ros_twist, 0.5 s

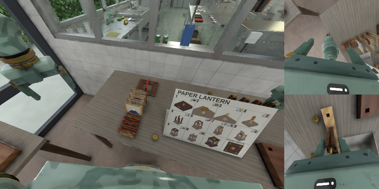R 461 -652 965, -1 0 -100, -98 20 1, 42. L 349 364 1137, 0 0 -100, 57 -82 0, 110. Base. Camera 129 6 1410, 64 5 -77, 8 -100 0

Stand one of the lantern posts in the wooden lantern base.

right_twist: {linear: {x: 0.000, y: 0.000, z: -0.001}, angular: {x: -0.01, y: 0.00, z: 0.00}}
right_gripper: {position: 0.000}
left_twist: {linear: {x: 0.000, y: 0.000, z: 0.000}, angular: {x: 0.00, y: 0.00, z: 0.00}}
left_gripper: {position: 0.110}
cmd_vel: {linear: {x: 0.000, y: 0.000}, angular: {z: 0.000}}
